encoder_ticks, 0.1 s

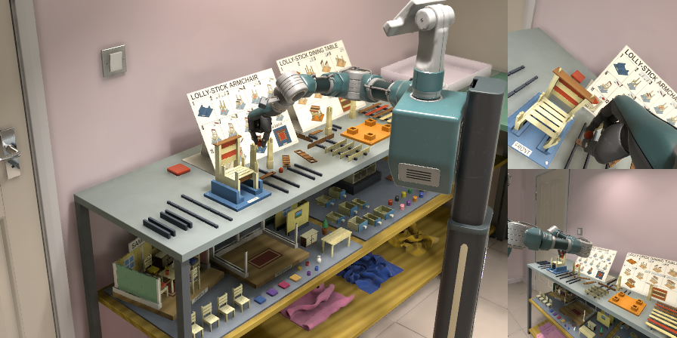R joints 78 40 -72 115 48 -102 84, 542 -97 163, 0 0 -100, 95 -32 0, 3, tips 15 34 124, 16 59 125, 7 44 68, -10 41 60, -21 40 54. Torso joints 657. Base. Camera -211 1771 1037, 34 -83 -43, -92 -38 1
2934,2500,1233,3361,2593,884,3000,3,15,34,124,16,59,125,7,44,68,-10,41,60,-21,40,54,657,0,0,2048

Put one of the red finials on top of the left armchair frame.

2982,2426,1250,3270,2613,861,2967,0,16,38,123,16,54,124,7,44,68,-10,41,60,-21,40,54,657,0,0,2048
